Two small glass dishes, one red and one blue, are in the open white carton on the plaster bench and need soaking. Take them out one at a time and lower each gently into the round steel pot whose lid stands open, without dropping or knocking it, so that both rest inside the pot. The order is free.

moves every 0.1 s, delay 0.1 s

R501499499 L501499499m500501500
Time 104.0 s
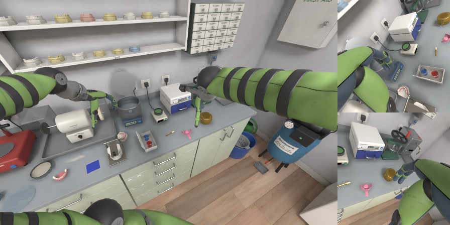C541 R534602361500600500532500595118t515472641i523610644m506610644e575529254 L427603360500600500468500405118t515527641i523390644m506390644e409538242

L506505501500497500500t500495502i500506500m500506500
L514514505500492501500t500489502i500512500m500512500
L522524508501486501500t500489502i500512500m500512500
L528530511501481502500t500492503i500512500m500512500
L530532511501478502500t500490500i500512500m500512500
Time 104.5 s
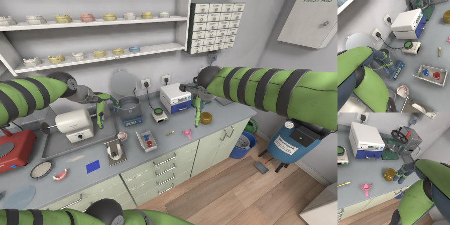C541 R534602361500600500532500595118t515472641i523610644m506610644e575529254 L431608362499600500478500403100t515517643i523402644m506402644e412536244

L529532511501476502500i500512500m500512500
L528530510501476502500t500495498i500512500m500512500
L526529509502475502500t500495500i500512500m500512500
L525527509502475502500t500493499i500512500m500512500
L524525509502475502500t500490499i500511500m500511500
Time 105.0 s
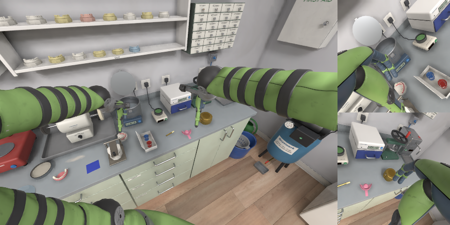C541 R534602361500600500532500595118t515472641i523610644m506610644e574529254 L441621366496600500511500401072t515509645i523421644m506421644e428529253

L523525509501475502500t500493500i500505500m500505500
L523525509501475502500t500491501i500504500m500504500
L523525509501475502500t500488502
L523524509502475502500t500497501i500504500
L521522509502476502500t500486502i499510497m500505498
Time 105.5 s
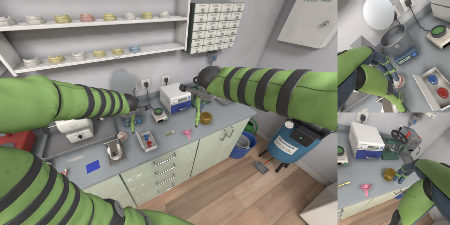C541 R534602361500600500532500595118t515472641i523610644m506610644e574529254 L450632370493600498545502411047t515493646i523431644m506431644e435526269

L520520509503477501500t500497500i500499500m501500500
L519519508502479501500t500497500m500499501e450536584
L520522508502478502500m500497501e463542588
L522526508501477503500e480546589
L523531508501476503500e495548588
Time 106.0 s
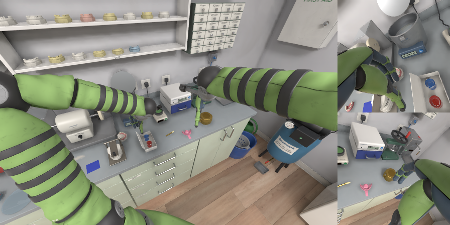C541 R534602361500600500532500595118t515472641i523610644m506610644e575529254 L458641374491600498571505429042t515488647i523431644m506431644e417537300

L523534509501475503500e507548582
R500499498 L523539509501475503500e517548575
L523543508501477503500e522548567
L519544506500483502500e521542553
L513539504500489501500e516534539
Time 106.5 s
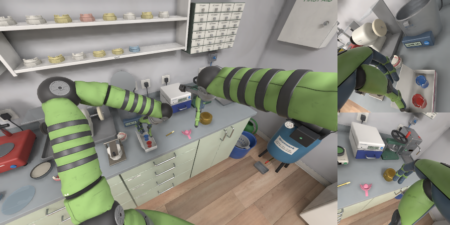C541 R534602361500600500532500595118t515472641i523610644m506610644e574528254 L467656378489599496590508457043t515488647i523430644m506430644e418556332

L507526502
hold
L502504499501499500500
hold
hold
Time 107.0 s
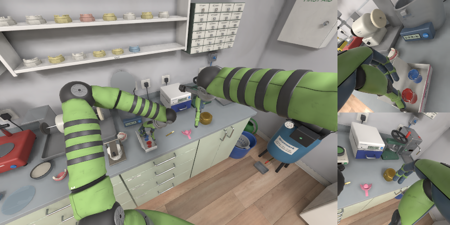C541 R534602361500600500532500595118t515472641i523610644m506610644e574529254 L470665379489599495593509464043t515488647i523430644m506430644e422565342

L500500499
L498507499
L496515499
L495523499
L496527499
L497528499500500500500e500519513
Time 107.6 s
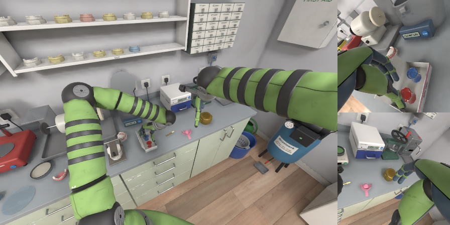C541 R534602361500600500532500595118t515472641i523610644m506610644e574529254 L469669379489599495593509464043t515488647i523430644m506430644e422567344

L499526499e500520513
L499521499
L500516499
hold
L501505498
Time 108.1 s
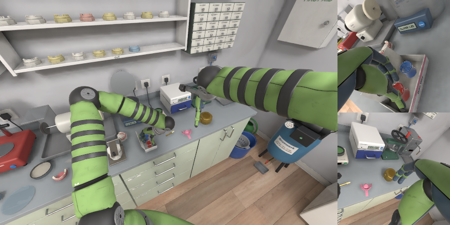C541 R534602361500600500532500595118t515472641i523610644m506610644e574529254 L468679379489599495593509464043t515488647i523430644m506430644e423573348

hold
hold
L500499499
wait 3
L500498498
hold
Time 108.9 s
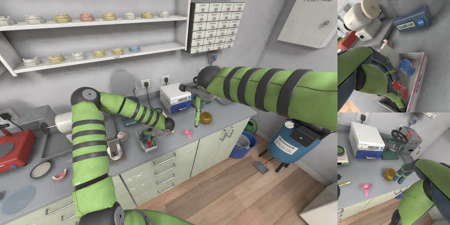C541 R534602361500600500532500595118t515472641i523610644m506610644e574529254 L468680379489599495593509464042t515488647i523430644m506430644e423574349

hold
L500498499
Lm500501500
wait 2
Lt500496500i500505500m500505500
hold
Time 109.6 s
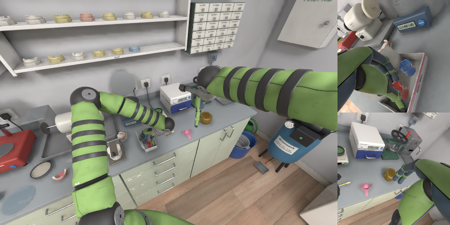C541 R534602361500600500532500595118t515472641i523610644m506610644e574529254 L468680379489599495593509464042t515488647i523431644m506431644e423574349

Li500505500m500505500
Lt500496500i500505500m500505500
Lt500501500i500505500m500500499
Lt500499500i500501499m500501499
Lt500493501i499503499m500502499
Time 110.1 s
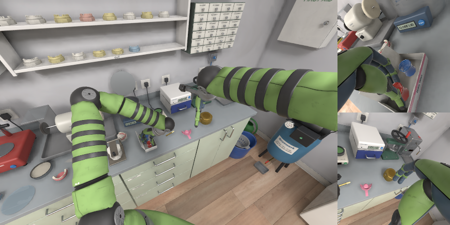C541 R534602361500600500532500595118t515472641i523610644m506610644e574529254 L468680379489599495593509464034t515486646i523437644m506436643e423574349

Lt500487501i499505498m500504499
L501494499t500491501i499504499m500503500
L501486499i500505498m500503499
L500472500m500504499
L499457502e495475481
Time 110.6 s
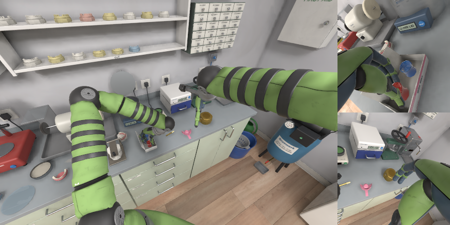C541 R534602361500600500532500595118t515472641i523610644m506610644e574529254 L468678379489599495593509464031t515483647i523437644m506436644e423573348

L494447509e492471476
L488443520e489473475
L482445533
L476450543
L474454548
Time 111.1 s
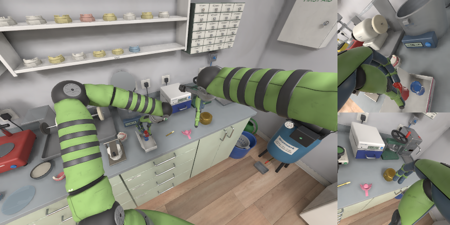C541 R534602361500600500532500595118t515472641i523610644m506610644e574529254 L464658386489599495593509464031t515483647i524437643m506437644e420562339

L472456550
L471459552e494500497
L470462553e496506503
L468470556t501492500m500504498e497512509
L467478558t502490501i499505499e500517514
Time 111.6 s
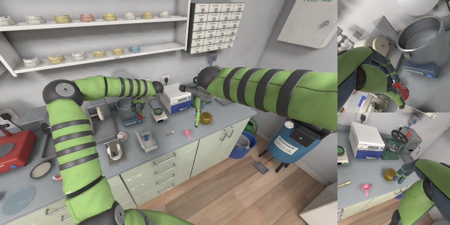C541 R534602361500600500532500595118t515472641i523610644m506610644e574528254 L452641408489599495593508464031t515483647i524437643m506437644e417560336

L466486560t502489501i499506499m500505498e503522520
L466492561e505526524
L465497562t500489500i499507498
L465499563
L466500561
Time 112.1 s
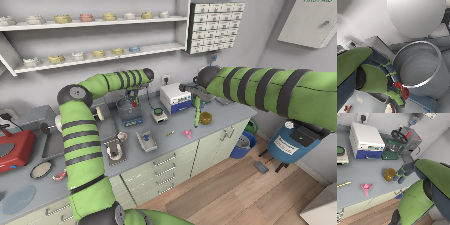C541 R534602361500600500532500595118t515472641i523610644m506610644e574529254 L438636433489599494593508464031t516482647i523437644m506437644e418569343

L468501559
L473507550
L480515538
L488517523
L494512511
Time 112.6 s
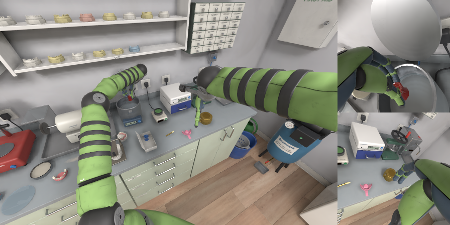C541 R534602361500600500532500595118t515472641i523610644m506610644e574529253 L426639454489599494593508464031t515482647i523437644m506436644e426582354

hold
hold
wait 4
L502498498
hold
hold
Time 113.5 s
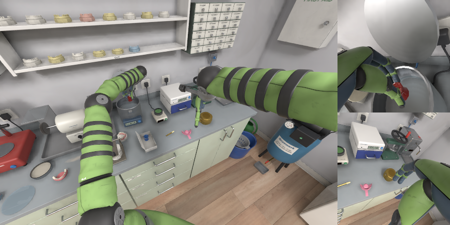C541 R534602361500600500532500595118t515472641i523610644m506610644e574529253 L425642456489599495593509464031t515482647i523437644m506436644e427585356

L501509498e497508503
L500521498
L500532498
L500537499
L500536499
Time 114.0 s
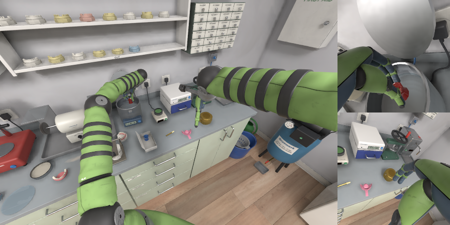C541 R534602361500600500532500595118t515472641i523610644m506610644e575529253 L425649456489599495593509464031t515482647i523437644m506436644e425588357

L500533498
L500527498
L500522498
L500515498
L500510499t500488500i499508497
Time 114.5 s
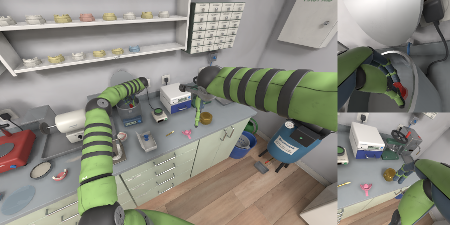C541 R534602361500600500532500595118t515472641i523610644m506610644e575529253 L425661456489599495593509464031t515482647i523437644m506436644e424592358

hold
hold
hold
hold
hold
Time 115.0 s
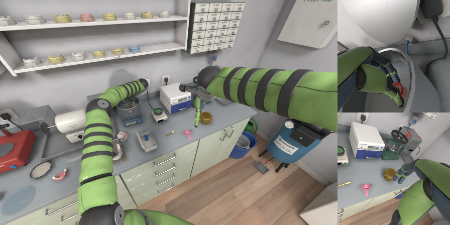C541 R534602361500600500532500595118t515472641i523610644m506610644e574529254 L425663456489599495593509464030t515482647i524437644m506436644e424593358

L501499498t500489501i499507498m500505499
L501498498t500496500i499502499m500501499
Lt500503500i499495500m500496500
Lt500505500i500493500m500494500
Lt500506500i500494500
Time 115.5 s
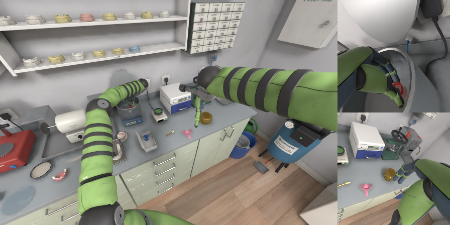C541 R534602361500600500532500595118t515472641i523610644m506610644e574529254 L425663456489599495593509464035t515484647i523434644m506434644e424593358

Li500497500
Lt500501500
hold
L501491499
L501480499e501497499
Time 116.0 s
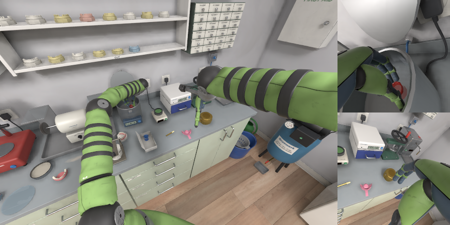C541 R534602361500600500532500595118t515472641i523610644m506610644e574529253 L425663456489599495593509464043t515488647i523430644m506430644e424593358

L501464499e502491497
L500450498
L504443492
L511443481
L519454467
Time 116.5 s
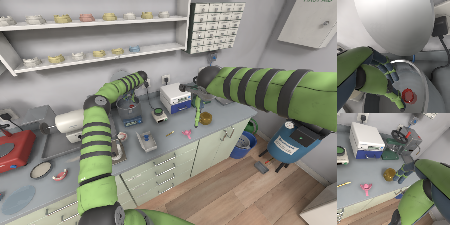C541 R534602361500600500532500595118t515472641i523610644m506610644e575529253 L426647455489599495593509464043t515488647i523430644m506430644e424588356

L526471453e485463476
L531486444e482465474
L534495440e484468474
L535500438e488471476
L535505438
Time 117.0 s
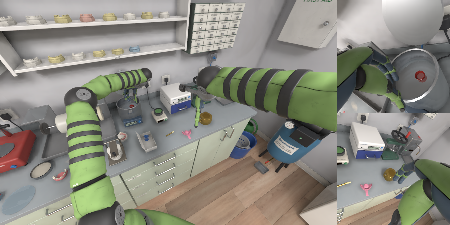C541 R534602361500600500532500595118t515472641i523610644m506610644e575529254 L437638436488599496593509464043t515488647i523430644m506430644e419573347

L534512439
L532521441
L531529444
L530534446e499498498
L529537448e500503502
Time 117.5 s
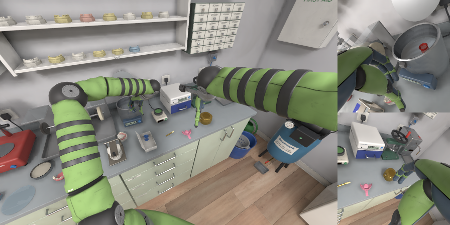C541 R534602361500600500532500595118t515472641i523610644m506610644e574529254 L450646413488599496593510464043t515488647i523430644m506430644e417564339

L528539449
L525542454
L521545461
L515546472e505520518
L510542483e503523519
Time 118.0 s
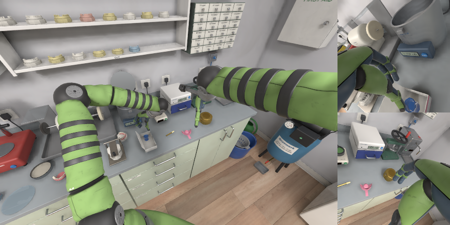C541 R534602361500600500532500595118t515472641i523610644m506610644e574529254 L460663395488599496593509464043t515488647i523430644m506430644e418566341

L505532491
L502519495
hold
hold
hold
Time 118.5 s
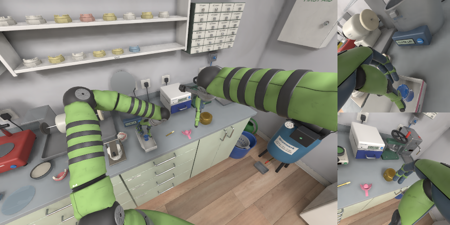C541 R534602361500600500532500595118t515472641i523610644m506610644e574529254 L462673391489599495593509464043t515488647i523430644m506430644e419572346

hold
hold
L499504501
L498510502
L498515502
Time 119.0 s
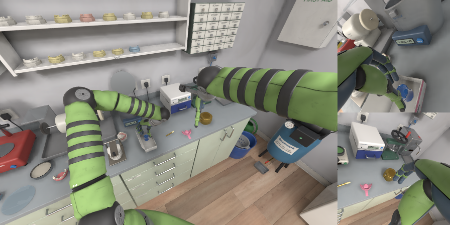C541 R534602361500600500532500595118t515472641i523610644m506610644e574529254 L462674392489599495593509464043t515488647i523430644m506430644e419572346

L499516501
L500513500
L501511499
hold
L500503499
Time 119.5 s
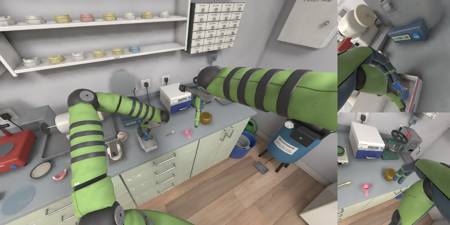C541 R534602361500600500532500595118t515472641i523610644m506610644e574529254 L461680392489599495593509464043t515488647i523430644m506430644e419576349

hold
hold
hold
hold
hold
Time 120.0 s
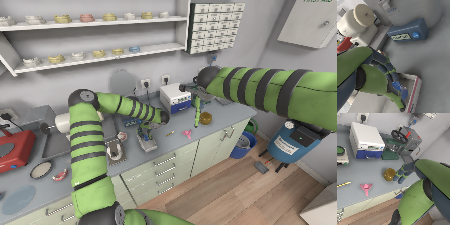C541 R534602361500600500532500595118t515472641i523610644m506610644e574529254 L461681392489599495593509464043t515488647i523430644m506430644e419576349

L500499499
hold
Lm499501500
hold
hold
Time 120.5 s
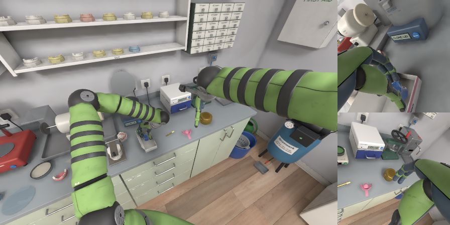C541 R534602361500600500532500595118t515472641i523610644m506610644e574529254 L461681392489599495593509464043t515488647i523430644m506431644e419576349

Lt500496500i500505500m500505500
hold
Lt500496500i500505500m501505500
Lt501500500i500505500m500501500
Lt500501500i500505500
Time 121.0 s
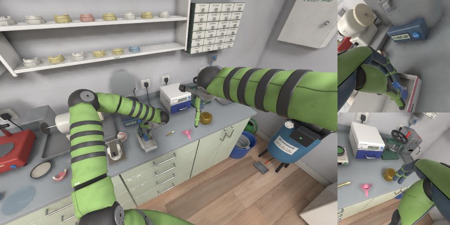C541 R534602361500600500532500595118t515472641i523610644m506610644e574529254 L461681392489599495593509464035t515485646i523435644m506435644e419576349

Lt500499500i500501500m500501499
Lt500493501i500501499m500503499
Lt500488501i499504498m500504499
L500495499t500488501i499505498
L500487499i499506498m500505498
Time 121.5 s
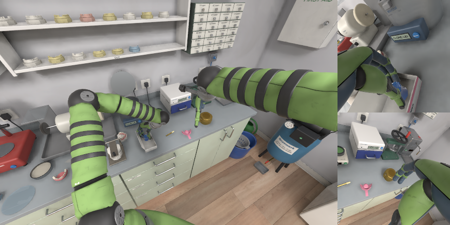C541 R534602361500600500532500595118t515472641i523610644m506610644e574529254 L461681392489599495593509464032t515483647i523437644m506436644e419576349

L500475499e497488491
L500462500i499507498e496481486
L496452505t501490500e495477481
L490445513e494474478
L482445522e493477479
